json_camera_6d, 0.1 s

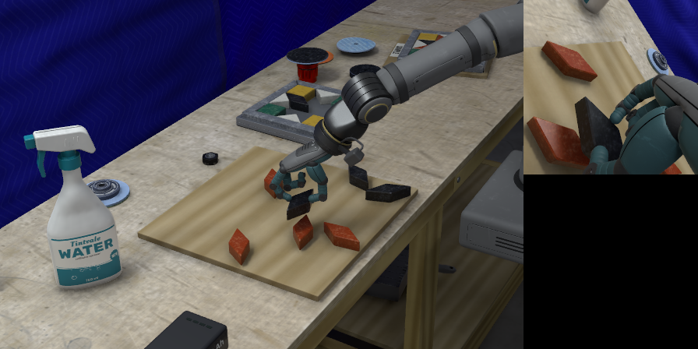R 63 46 1406, 4 88 48, -98 -7 20, 17, tips 14 18 91, 15 58 92, 5 37 53. Base. Camera 802, -4 -87 -49
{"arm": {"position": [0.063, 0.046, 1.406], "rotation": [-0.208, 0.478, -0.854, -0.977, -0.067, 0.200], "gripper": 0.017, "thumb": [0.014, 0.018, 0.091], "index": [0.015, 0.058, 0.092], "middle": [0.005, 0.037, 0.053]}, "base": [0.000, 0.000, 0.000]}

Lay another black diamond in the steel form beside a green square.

{"arm": {"position": [0.064, 0.015, 1.459], "rotation": [-0.267, 0.474, -0.839, -0.963, -0.097, 0.251], "gripper": 0.002, "thumb": [0.014, 0.026, 0.088], "index": [0.015, 0.048, 0.088], "middle": [0.005, 0.037, 0.053]}, "base": [0.000, 0.000, 0.000]}
